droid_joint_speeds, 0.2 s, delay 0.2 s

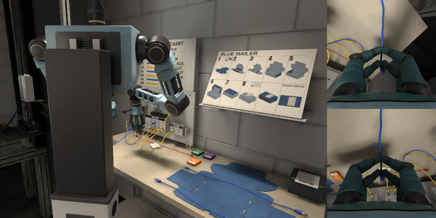R joints 24 22 -55 105 30 -102 13, 376 -77 160, 2 -4 -100, 72 69 -1, 0, tips 19 -7 129, 19 5 129, -19 8 130, -19 -7 130. L joints 21 1 -20 85 7 -104 -67, 480 130 163, 0 1 -100, -4 100 1, 0, tips 19 7 129, 19 -4 128, -19 -8 130, -19 7 130. Torso joints 933. Base. Camera -747 -347 520, 97 10 -21, 11 -99 2

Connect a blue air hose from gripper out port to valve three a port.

[0.27, 0.00, 0.08, -0.62, 0.05, 0.33, -0.48, 1.00, 0.000, 0.000, 0.000, 0.000, 0.000, 0.000, 0.000, 0.000, 0.000, 0.000, 0.000, 0.000, 0.26, 0.04, -0.27, -0.23, 0.21, 0.07, -0.75, 1.00, 0.000, 0.012, 0.008, 0.000, -0.023, 0.014, 0.000, -0.019, 0.015, 0.000, 0.020, 0.015, 0.000, 0.000, 0.000, 0.00]
